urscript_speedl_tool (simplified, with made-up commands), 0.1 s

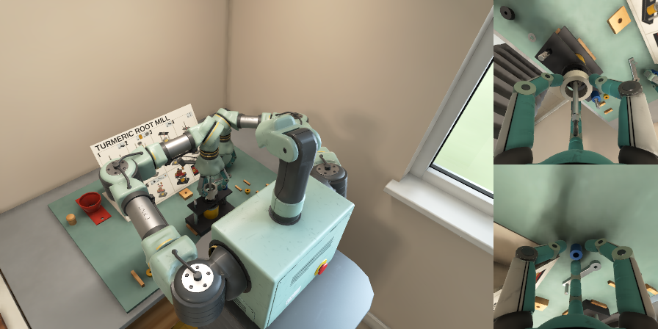R -44 954 1052, 0 100 -1, 77 0 -64, 34, tips 0 -25 146, 22 12 146, -22 12 146. L -75 813 783, 0 100 1, -54 0 84, 46, tips 0 31 146, 26 -15 146, -28 -15 146. Base. Camera 986, 4 67 75, 100 -6 0

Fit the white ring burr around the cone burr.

right: speedl(in_tool([0.000, 0.000, 0.000, 0.00, 0.00, 0.00]), a=5)
right: rq_move(193)
right: set_thumb([0.000, 0.000, 0.000])
right: set_index([0.000, 0.000, 0.000])
right: set_middle([0.000, 0.000, 0.000])
left: speedl(in_tool([0.004, -0.002, 0.051, 0.00, 0.00, 0.00]), a=5)
left: rq_move(200)
left: set_thumb([0.000, 0.000, 0.000])
left: set_index([0.000, 0.000, 0.000])
left: set_middle([0.000, 0.000, 0.000])
set_base([0.000, 0.000, 0.00])
